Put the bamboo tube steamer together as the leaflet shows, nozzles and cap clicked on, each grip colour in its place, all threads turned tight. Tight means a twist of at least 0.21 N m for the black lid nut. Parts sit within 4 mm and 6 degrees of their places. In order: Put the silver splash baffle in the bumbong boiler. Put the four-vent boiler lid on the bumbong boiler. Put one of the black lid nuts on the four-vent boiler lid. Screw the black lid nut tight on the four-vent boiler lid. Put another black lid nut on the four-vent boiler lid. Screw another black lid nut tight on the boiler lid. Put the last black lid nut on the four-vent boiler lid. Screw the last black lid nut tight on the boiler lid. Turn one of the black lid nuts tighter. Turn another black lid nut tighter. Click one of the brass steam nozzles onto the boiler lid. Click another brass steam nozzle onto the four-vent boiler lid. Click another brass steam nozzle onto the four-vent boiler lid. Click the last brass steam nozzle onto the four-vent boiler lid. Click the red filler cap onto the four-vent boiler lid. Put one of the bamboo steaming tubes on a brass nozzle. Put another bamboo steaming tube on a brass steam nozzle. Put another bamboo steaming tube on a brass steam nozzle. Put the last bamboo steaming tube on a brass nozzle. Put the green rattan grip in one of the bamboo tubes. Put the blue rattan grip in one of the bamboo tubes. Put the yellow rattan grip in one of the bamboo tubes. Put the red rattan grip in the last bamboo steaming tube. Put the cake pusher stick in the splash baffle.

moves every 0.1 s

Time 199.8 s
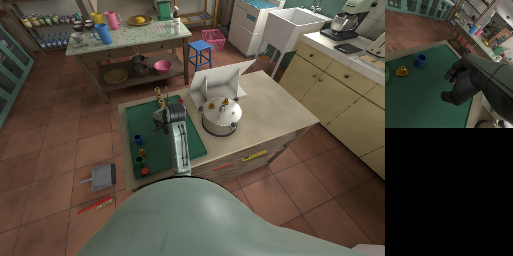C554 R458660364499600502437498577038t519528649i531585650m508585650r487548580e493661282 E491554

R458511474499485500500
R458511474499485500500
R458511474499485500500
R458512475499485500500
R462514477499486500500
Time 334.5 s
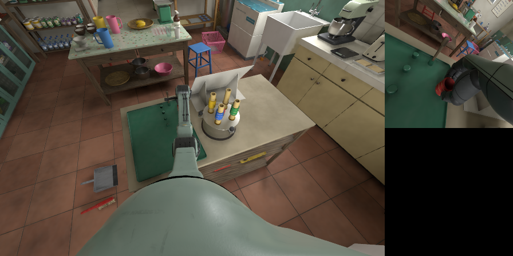C554 R479687437500600500488500599035t520528649i531582650m508581650r487548573e493634322 E491554

R500467500r500501497
R500457500
R500452500t503525493i498487496m500489496r500501497
R501450500t503528492i498485496m500488496
R501449500t503531490i497484495m500487495r500501498
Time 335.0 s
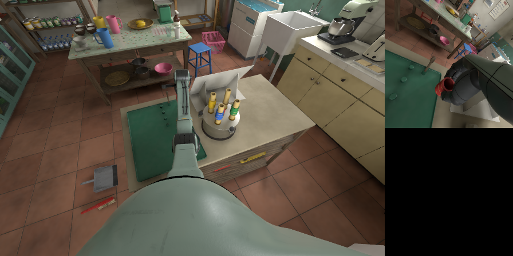C554 R479662437500600501488499599033t519528649i532582650m508580649r487550569e493631324 E491554

R502448500t503531491r500502498
R508450498500502501500
R514452495501504501500
R522455493501506500500
R529459492501507500500
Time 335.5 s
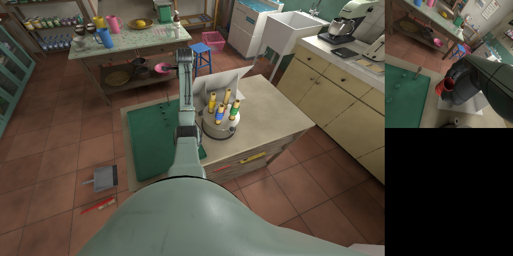C554 R487636435500600503495497600033t519529649i531582650m508580649r487552567e495625329 E491554

R535465490501507500500
R540470489501507500500
R544476488501507500500
R546482487501507499500
R548486486501507499500
